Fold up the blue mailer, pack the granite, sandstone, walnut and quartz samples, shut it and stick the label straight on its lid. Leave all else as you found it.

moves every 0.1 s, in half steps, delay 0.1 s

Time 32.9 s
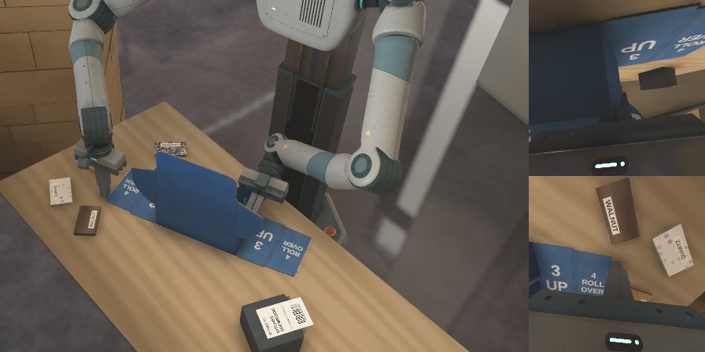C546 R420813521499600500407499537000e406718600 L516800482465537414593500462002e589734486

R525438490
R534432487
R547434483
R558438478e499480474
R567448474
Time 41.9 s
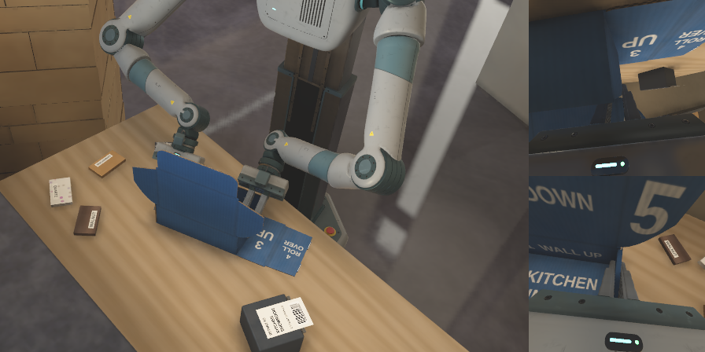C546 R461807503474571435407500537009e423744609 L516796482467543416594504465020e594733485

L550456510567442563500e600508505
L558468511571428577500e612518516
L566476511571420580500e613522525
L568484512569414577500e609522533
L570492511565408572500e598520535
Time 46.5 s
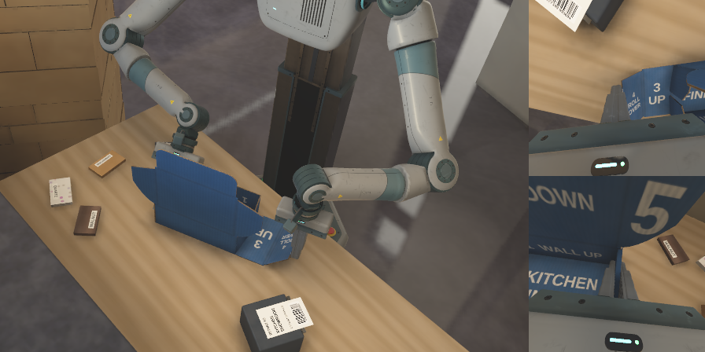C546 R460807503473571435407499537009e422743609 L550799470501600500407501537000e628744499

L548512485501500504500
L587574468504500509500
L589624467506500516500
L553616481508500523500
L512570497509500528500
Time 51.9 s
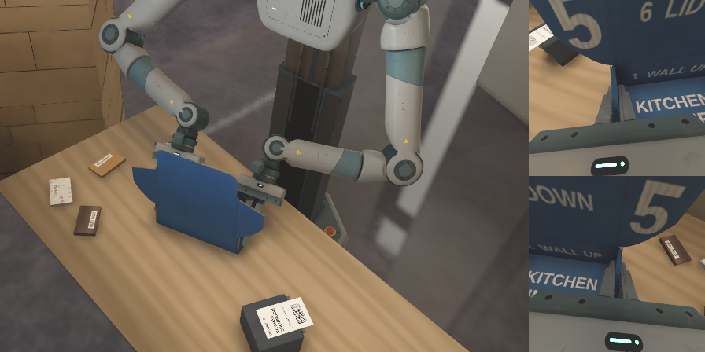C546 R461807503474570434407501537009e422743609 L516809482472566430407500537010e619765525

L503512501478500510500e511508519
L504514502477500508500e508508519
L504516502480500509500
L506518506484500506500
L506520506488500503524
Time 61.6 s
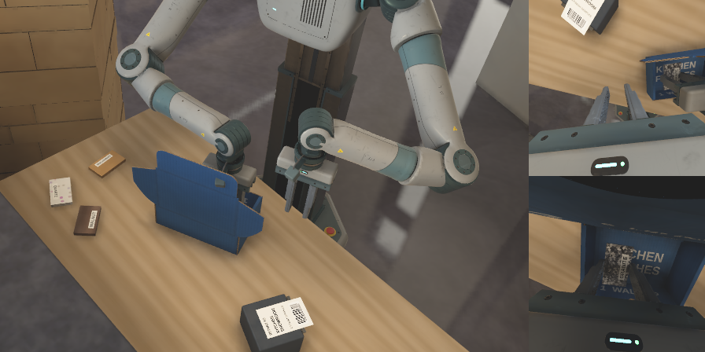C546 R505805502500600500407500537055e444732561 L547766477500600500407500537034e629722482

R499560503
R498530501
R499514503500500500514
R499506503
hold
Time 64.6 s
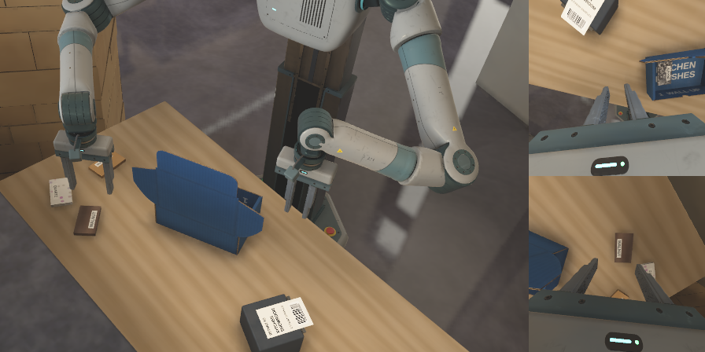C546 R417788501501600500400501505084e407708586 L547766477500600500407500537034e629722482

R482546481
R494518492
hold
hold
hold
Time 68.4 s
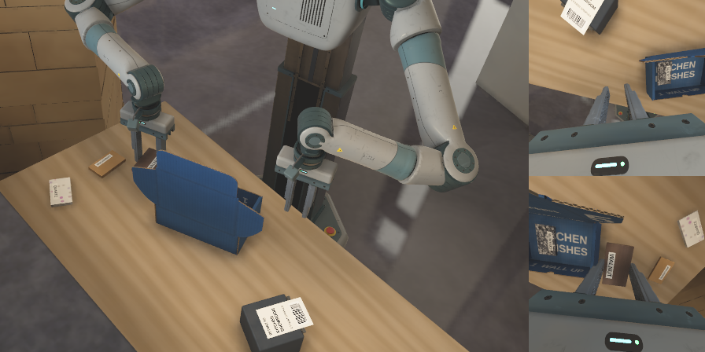C546 R455784524500600499407500537055e406714597 L547766477500600500407500537034e629722482

R665504430e597536368
R665504430e605530369
R665504430
R661506430
R640522439
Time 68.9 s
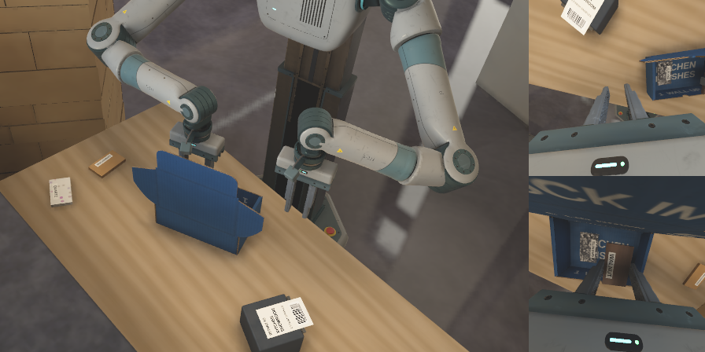C546 R490785509500600500407500537055e429723567 L547766477500600500407500537034e629722482

R612540451
R571538469
R537524487
hold
hold
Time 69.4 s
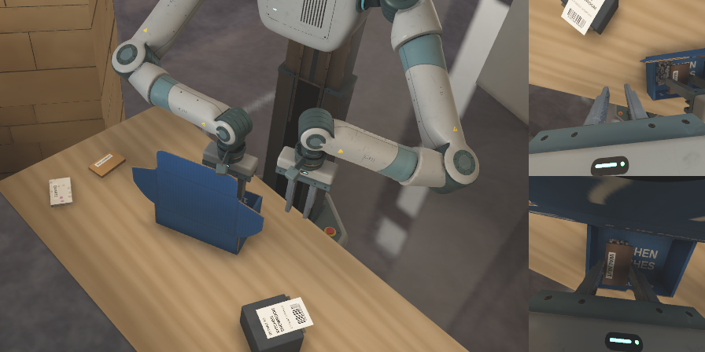C546 R505791502500600500407500537055e442727559 L547766477500600500407500537034e628722482

hold
hold
hold
hold
R498498504
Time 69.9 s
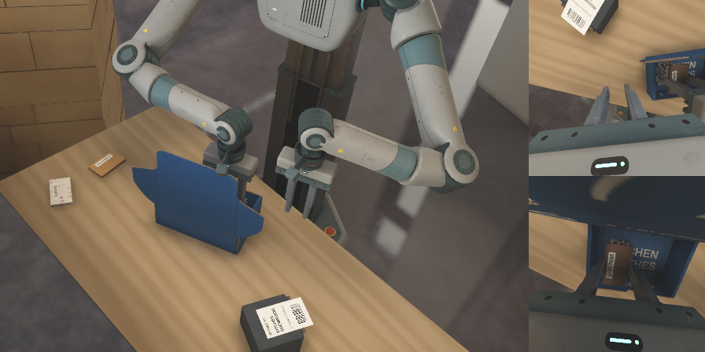C546 R505791502500600500407500537055e442727559 L547766477500600500407500537034e629722482

hold
hold
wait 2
R498532501
R498568501
R498596504e518536517
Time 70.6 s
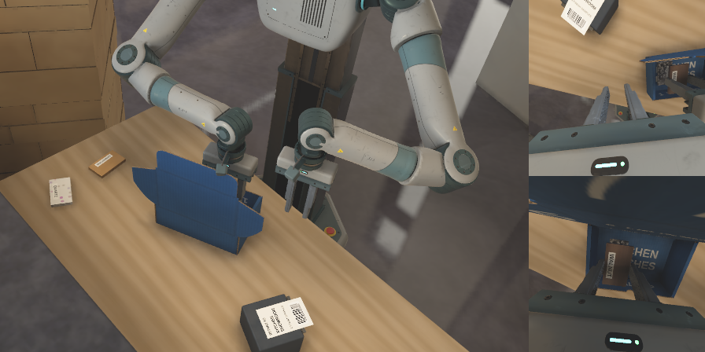C546 R505792502500600500407500537055e442727559 L547766477500600500407500537034e629722482

R499600503e520536515
R499578503
R499554503
R499530503
R499514503500500500514
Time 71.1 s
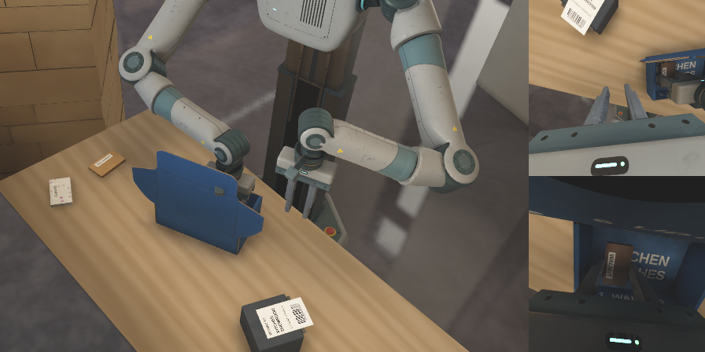C546 R505809502500600500407500537055e445733562 L547766477500600500407500537034e629722482

hold
hold
hold
R499490503
R499448503
R495400503
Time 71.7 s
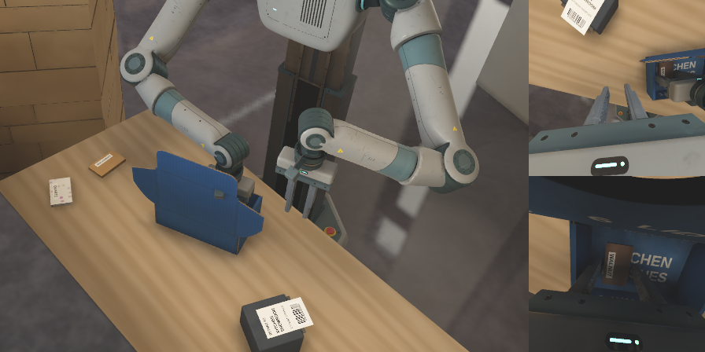C546 R505811502500600500407500537069e446734562 L547766477500600500407500537034e629722482

R483364511
R464358522500502500503e445440494
R430392542500506500500e423450525
R393434560500510500503e403462560
R368470577500512500500
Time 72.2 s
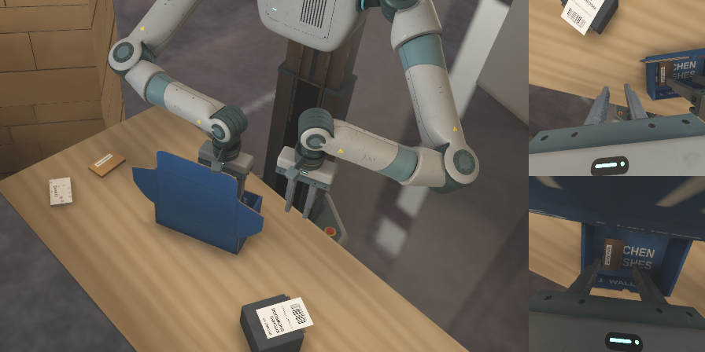C546 R501789504500600499407500538072e437726561 L547766477500600500407500537034e629722482

R356490583502512499500
R352496585502512499500
R354498584503512501505
R353498582501512502500
R354498584501512502500e417462628
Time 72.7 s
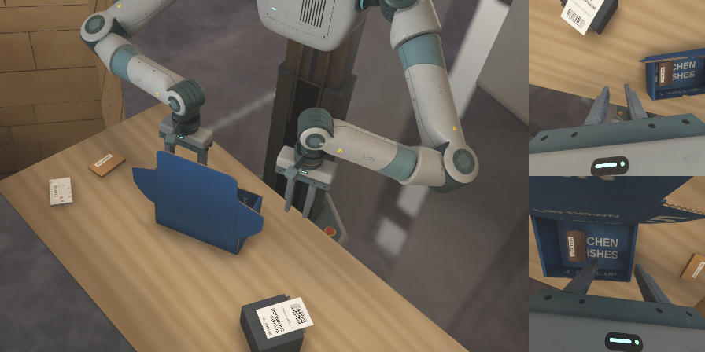C546 R471786520500600499411501546080e413721587 L547766477500600500407500537034e629722482

R354500584500512500500e424458631
R354498584500512500504e433454630
R354500584500514500500e443454630
R356500583500514500500e452452626
R359508580500512500500
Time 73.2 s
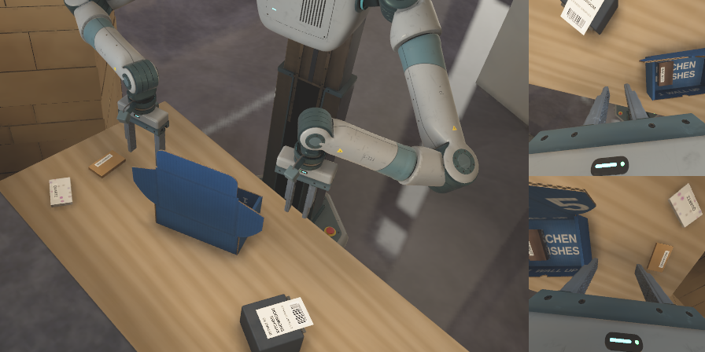C546 R442786536500600500415501553084e400712613 L547766477500600500407500537034e629722482

R367520575501510502500
R387548564501508502500
R411568550501504502503
R445560532
hold
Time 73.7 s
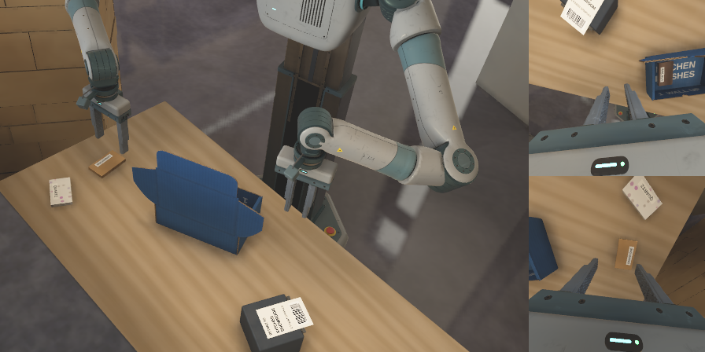C546 R419793549500600500419500558087e397708630 L547766477500600500407500537034e629722482

hold
R499502503
hold
hold
hold
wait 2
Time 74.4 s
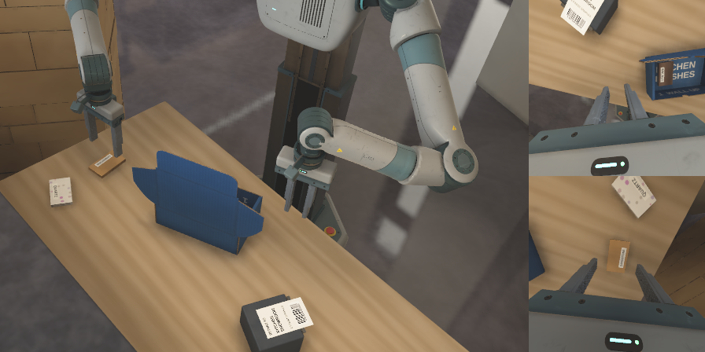C546 R417797551500600500418500558087e397709631 L547766477500600500407500537034e628722482

hold
R504496499
hold
hold
R503498501
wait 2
R499534503500500500494
R497566502500500500493
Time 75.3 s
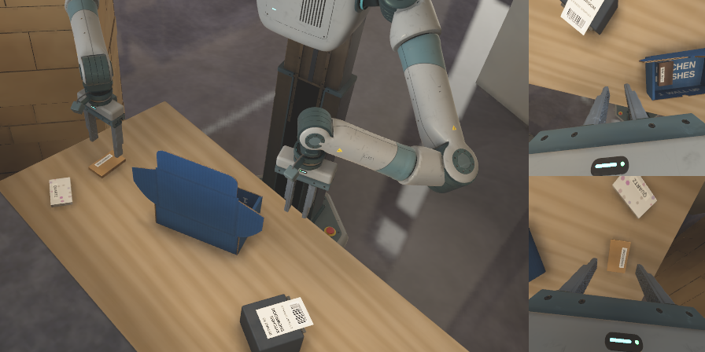C546 R417796550500600500418500558087e397709631 L547766477500600500407500537034e628722482

R495590503
R497590502
R499570503
R501548502
R503526501
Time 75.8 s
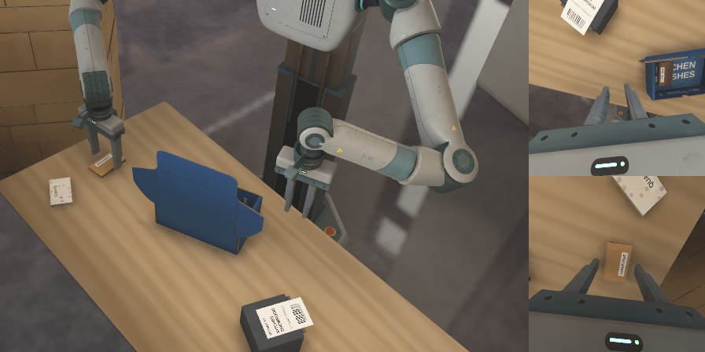C546 R416812551500600500418500558080e400716629 L547766477500600500407500537034e628722482

R501514502498500501460
R501506502498500501460
R500500500498500501460e498496494
R501500502500500500490
R501492502500500500490
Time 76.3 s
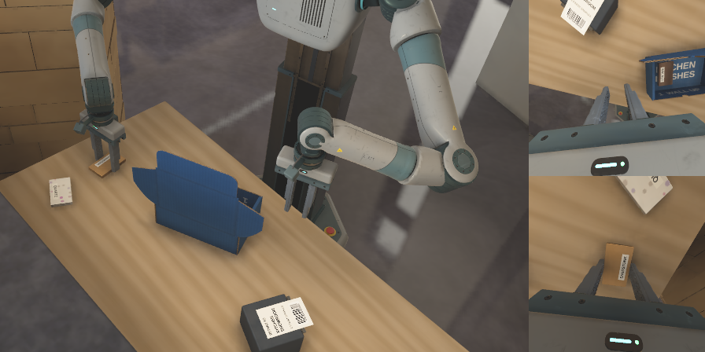C546 R416814551500600500418500558055e400716628 L547766477500600500407500537034e628722482

R501450502500500500490
R503398501
R510356493
R527342487500498500500
R560366467500494500500
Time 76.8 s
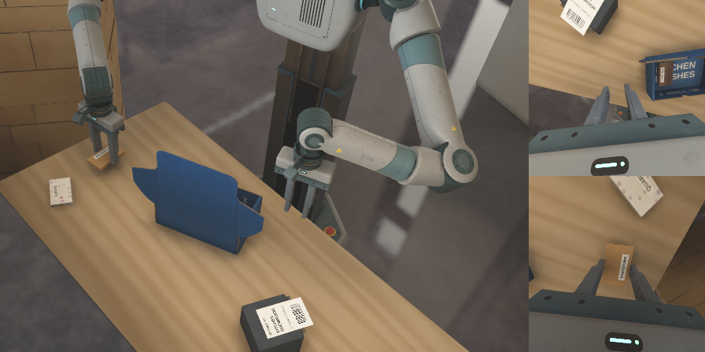C546 R417800550500600500418500558055e397709630 L547766477500600500407500537034e628722482

R597398447500490500500e500490425
R628440428502488499500e516516391
R644470417500486500500
R653490412500484500500
R656500409500484500500
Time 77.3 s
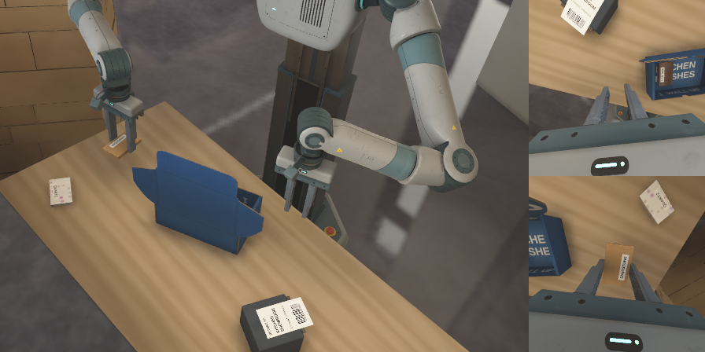C546 R437784538500600500415500552055e400711612 L547766477500600500407500537034e628722482

R656500409499484498500
R656502409499484498500
R657502411499484498500e586534355
R654504413500484500500
R634520424498486501500
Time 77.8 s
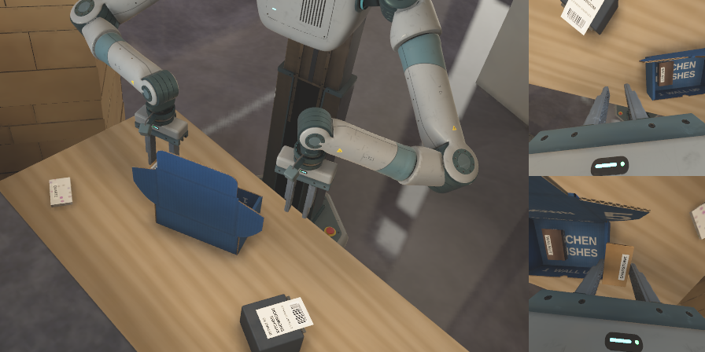C546 R467785520500600500410500543055e415720583 L547766477500600500407500537034e629722482

R608538439498488501500
R569538463
hold
hold
hold
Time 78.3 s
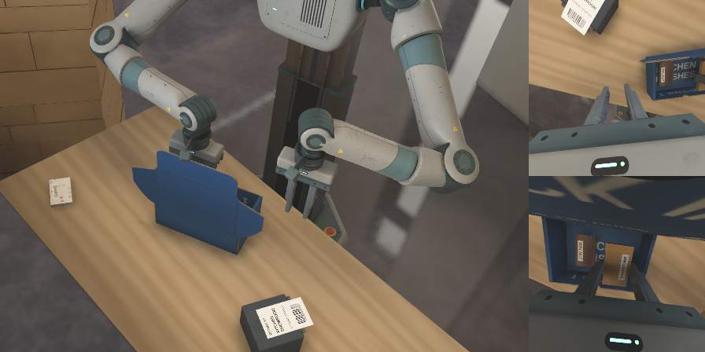C546 R484791510499600500407499537055e426724572 L547766477500600500407500537034e629722482

R499498503499500498500
hold
R501504502
R501538502
R499578503
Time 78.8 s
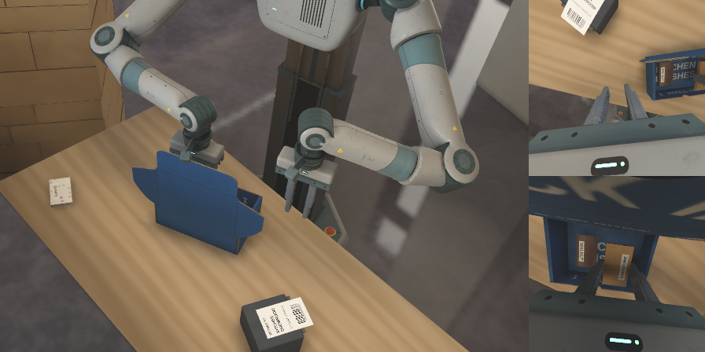C546 R484791510500600500407500537055e426725573 L547766477500600500407500537034e629722482

R499608503
R499614503e526544514
R499590503
R499560503
R499532503
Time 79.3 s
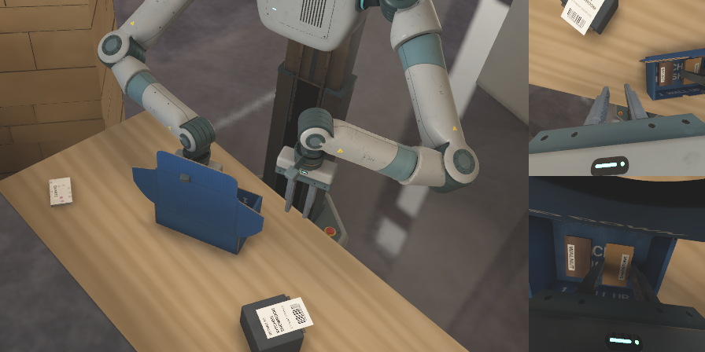C546 R484809510500600500407500537055e430732575 L547766477500600500407500537034e629722482

R499514503500500500514
hold
hold
hold
R499492503
R499448503
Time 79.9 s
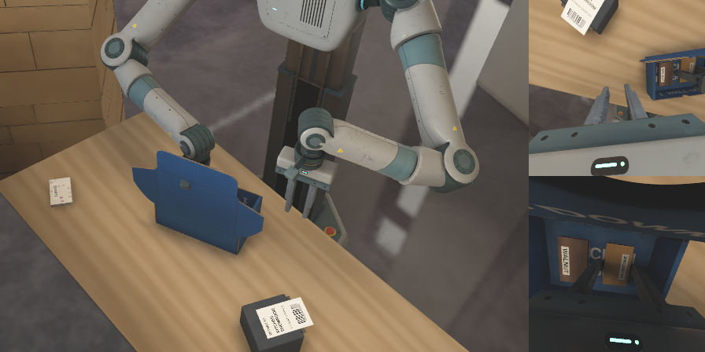C546 R484813510500600500407500537069e431733575 L547766477500600500407500537034e629722482

R498398501
R493358504
R480348513e455432487
R445376532e437434518
R406412551e420440554
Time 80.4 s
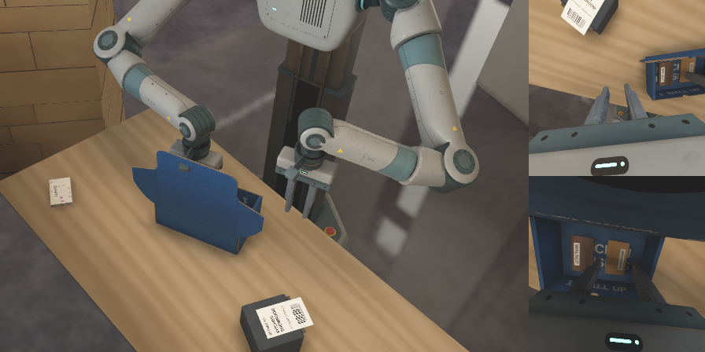C546 R483793511500600499407500537069e424724574 L547766477500600500407500537034e629722482

R374450568
R358472572500498500500
R348484568500492500500
R345490556500484500505
R340496538501472502500
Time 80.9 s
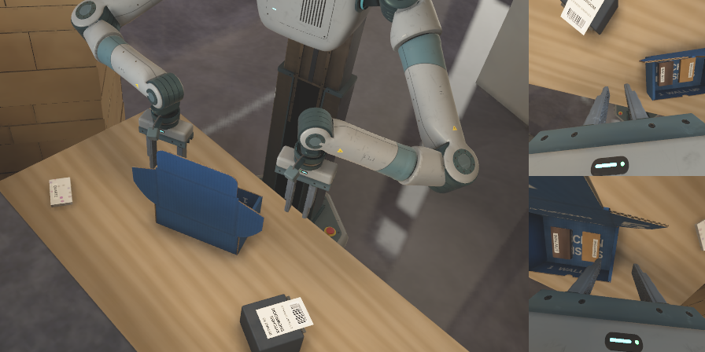C546 R458784523500600499406501535073e407715594 L547766477500600500407500537034e629722482

R338498520501462502504
R335502502501452502500
R333504492501446502504
R333504485500442500500e477456520
R336506482498440501503
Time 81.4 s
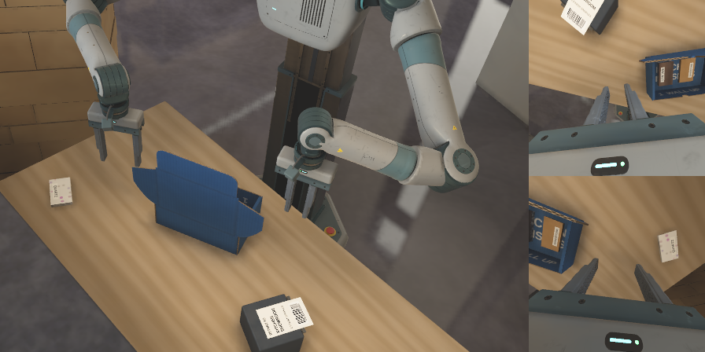C546 R429784525500600500401500511082e400708605 L547766477500600500407500537034e629722482

R340512480498444501500
R351526482499448503500
R373552484499462503500
R401572489
R439562495
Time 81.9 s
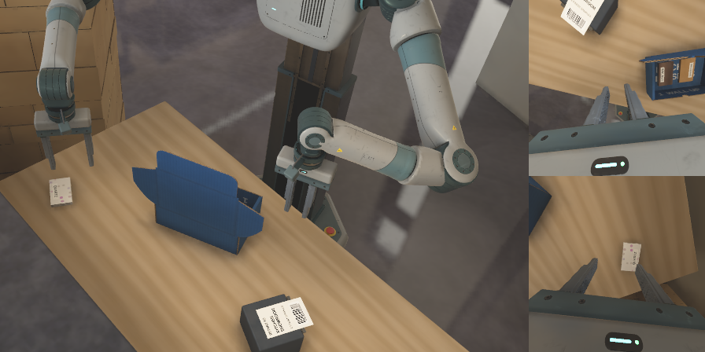C546 R397790521501600500403501474085e399704604 L547766477500600500407500537034e629722482

R470538498499496503500
hold
hold
R503500501
hold
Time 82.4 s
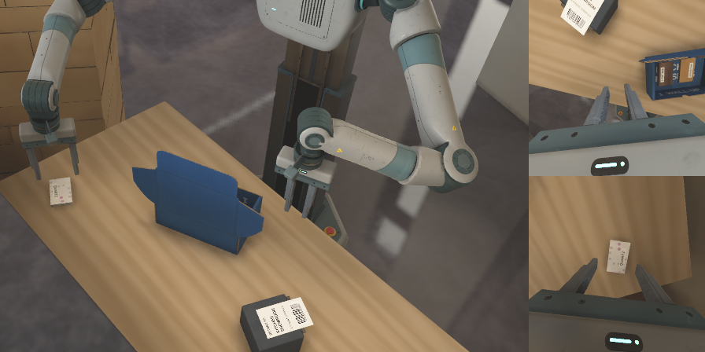C546 R391796521500600500404500471085e400706603 L547766477500600500407500537034e629722482

R503506501500500500496
R500534500
R498566501
R498586501
R498588501498502501500
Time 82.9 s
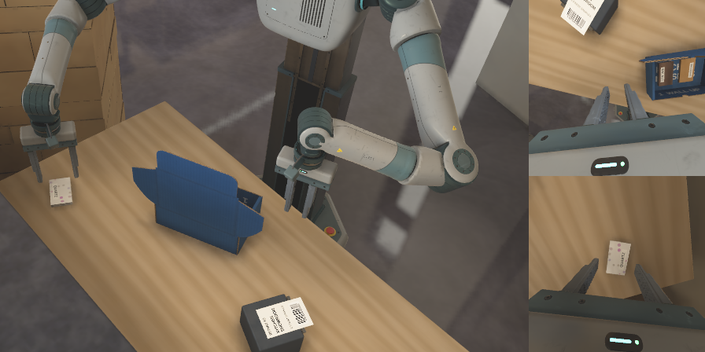C546 R391802520500600500404500471081e402710601 L547766477500600500407500537034e629722482

R500570500
R501548502
R501526502
R501514502500500500460
R501504502500500500460
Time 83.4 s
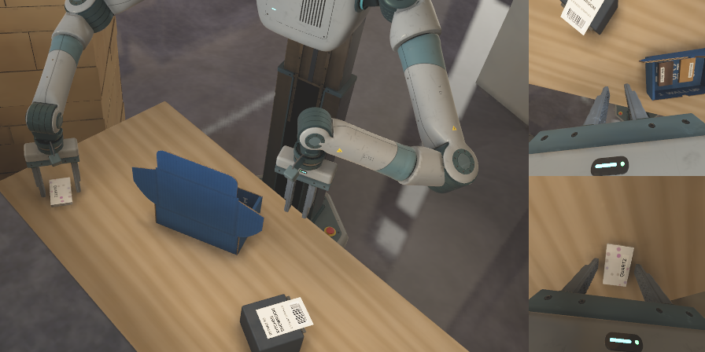C546 R390814520500600500404500472079e405716599 L547766477500600500407500537034e629722482

R501500502500500500460
R501500502500500500490
R501492502500500500490
R501452502500500500490e486474504
R502406503e473450513
R508364502500502500500
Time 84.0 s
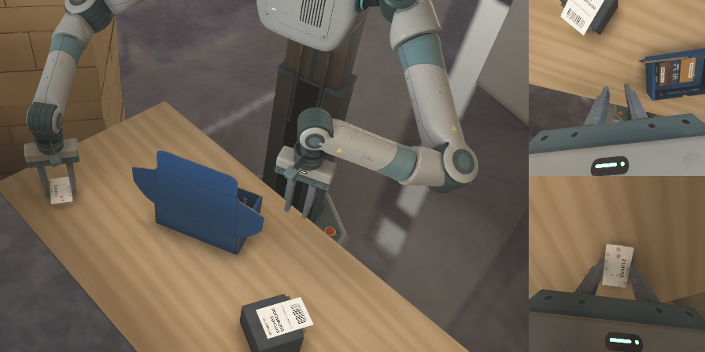C546 R390812520500600500404500472055e405715599 L547766477500600500407500537034e629722482

R523350506500506500500
R557364510500518500500
R592388515500530500500
R629426519502540499500
R652458521501548497500
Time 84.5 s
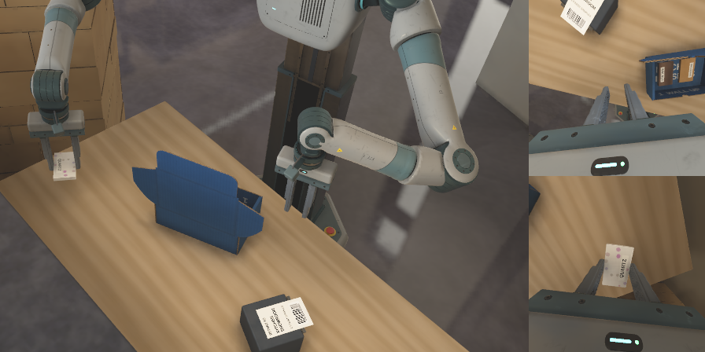C546 R399787521499600499402499481055e399704605 L547766477500600500407500537034e629722482

R663480523501552497500e507518493
R668492524501554497500
R670496520501552497500
R673498516501550497500
R671500503501544497500
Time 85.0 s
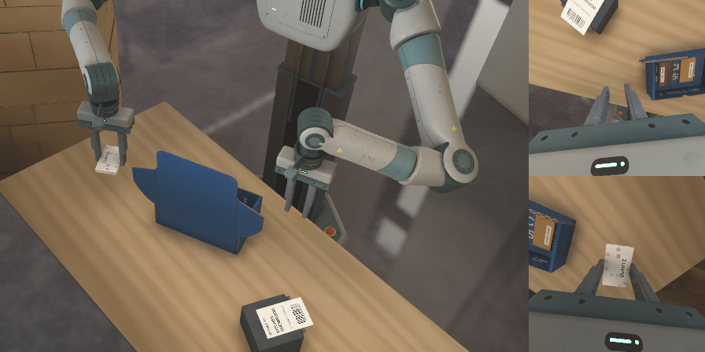C546 R430783525499600499401499516055e399706605 L547766477500600500407500537034e629722482

R669500490502536499500
R666502470502526499500e561546401
R662504454500518500500e572544389
R657506440e583538379
R648512434
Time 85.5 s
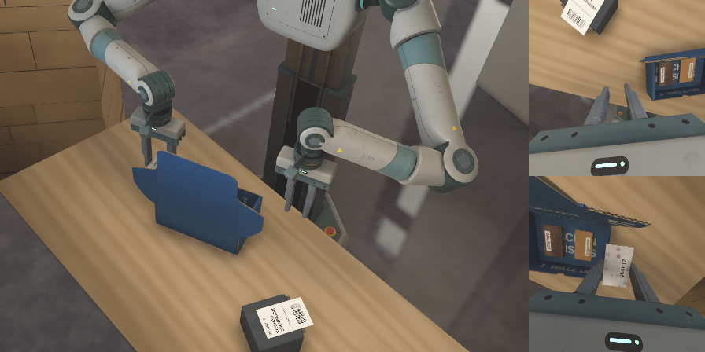C546 R462784521500600500407500536055e409716590 L547766477500600500407500537034e629722482

R628528440
R602542451499500498500
R565538471
R533524488
hold
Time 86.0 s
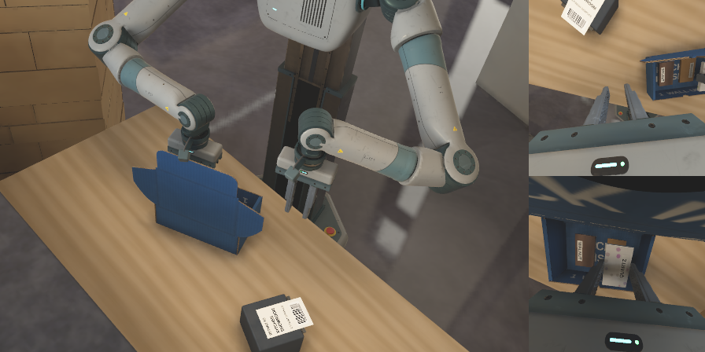C546 R484791510500600500407500537055e426724572 L547766477500600500407500537034e629722482

hold
hold
hold
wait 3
R498498504
hold
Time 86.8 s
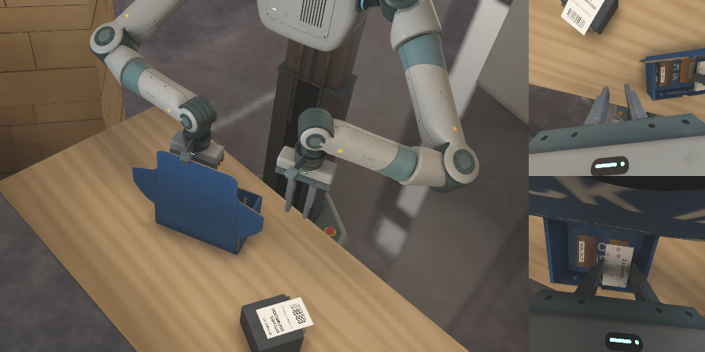C546 R484791510500600500407500537055e426724572 L547766477500600500407500537034e629722482

hold
hold
R499532503
R499566503
R499596503
R501598502
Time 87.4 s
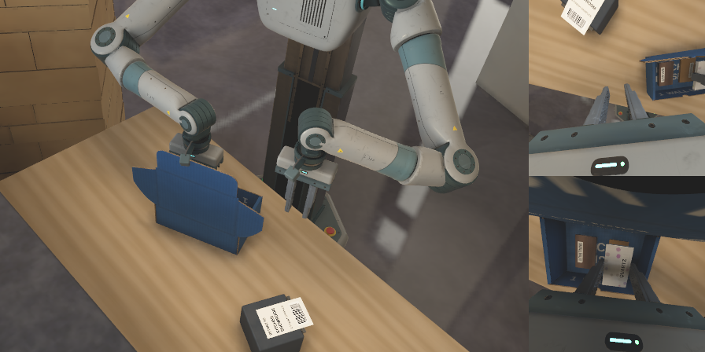C546 R484795510500600500407500537055e426726573 L547766477500600500407500537034e629722482

R501580502
R501554502
R498530501
R499514503498500501514
hold
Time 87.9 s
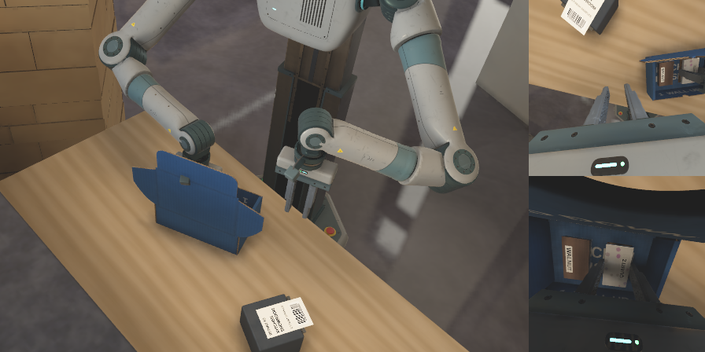C546 R484811510500600500407500537056e430733575 L547766477500600500407500537034e629722482

hold
R499500503500500500500
R499490503e496490493 L497498502500504500500
R499444503e484472487 L487492502500522500500e489476483
R497390502500498500495e471450481 L471488500500544500500e480450467
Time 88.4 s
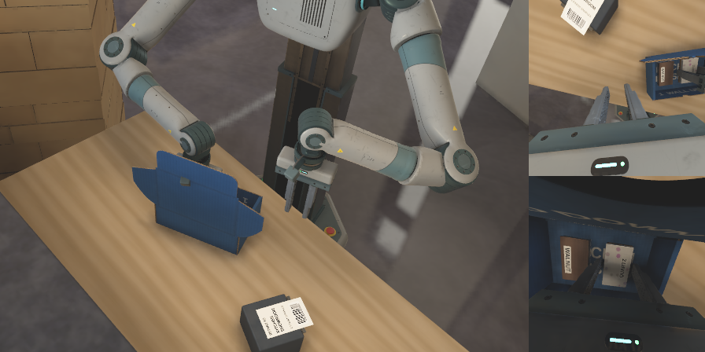C546 R484809510500600500407500537069e430732575 L547766477500600500408500539034e628722481

R487348506495488496500e451430492 L461482500500560500500e473428456
R469336511489472495489 L454482500500568500500e467422455
R446354520482452491500 L452480501500570500500e463436462
R429380526473434489491 L452480501501572502500
R415404531468422485500 L452480501501572502500
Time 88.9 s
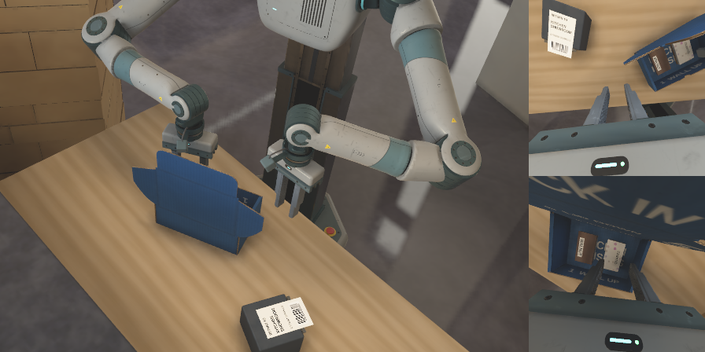C546 R478782512504600492402506517047e416717579 L539763476500600500433500575034e622709474

R410416531467416484493 L452480501501572502500
R410424527466414485500 L452480501500572500500
R413428518466414485496 L452480501500572500500
R417436505466414485500 L455482497500572500500
R421444490464414483500 L456482499500572500500
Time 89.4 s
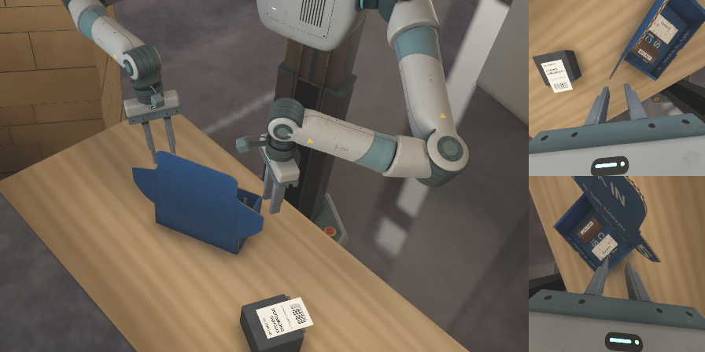C546 R460767516524594478410514459036e400705604 L529759476500600501476499597034e613705471

R423454472463414484500 L455482497501572502500
R429464459463414484500 L456482499501572502500
R432472445463414484500 L456482499501572502500
R438476443466418485500 L457482497500570500500
R457484457473440489500 L470486498500550500500
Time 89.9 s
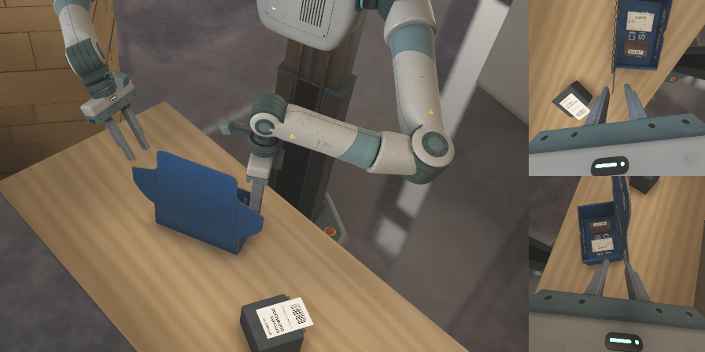C546 R446760509549585478449507414036e398703607 L520756475500600502525498597034e604702469

R478488474482464495500 L483490500500530500500
hold
hold
hold
hold
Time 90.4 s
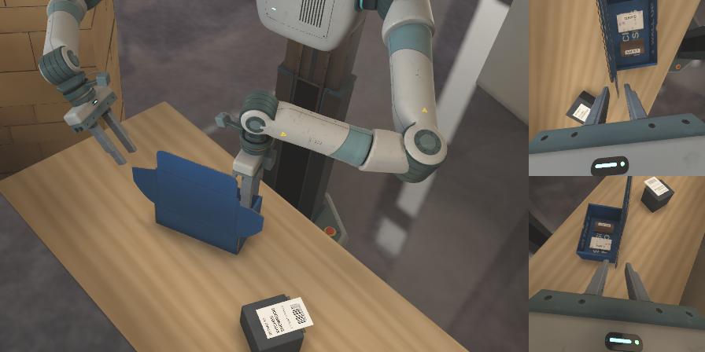C546 R443759505554582480463501407036e399703604 L518755475501600502537498593034e601700469

R520528494 L501520502
R537556487 L501540502
R555580482 L504556502
R559582480 L506560501
R551566483500500500500e523534470 L506550501
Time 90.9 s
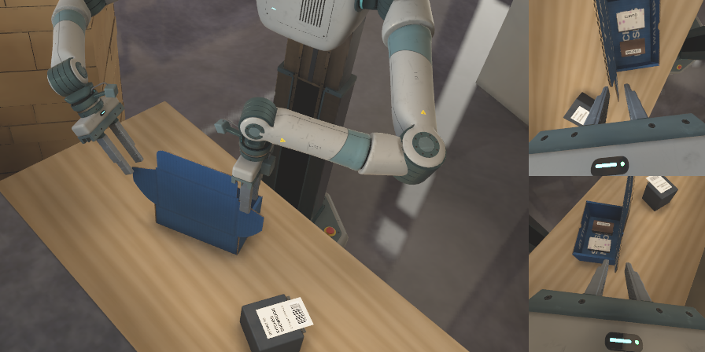C546 R449769503554582480463501407036e402709601 L518762475501600502537498593034e602704470

R537546490 L504540502
R520526494 L502524503
R509512499500500500464 L501512502500500500466
hold
hold
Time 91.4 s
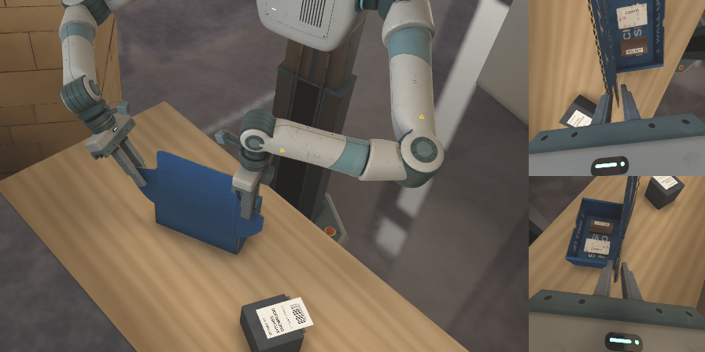C546 R453775501554582480463502407004e404712599 L518768475501600502537498593005e602707471

L501500502
R504498502500504500500 L502500503498496501500
R506498506500518500500 L503500505498482501500
R508500512501536502500 L505500511500464500500
R512500518501560502500 L504500517500440500500
R518500527501578502500e488516578 L505500521500422500500e497516507
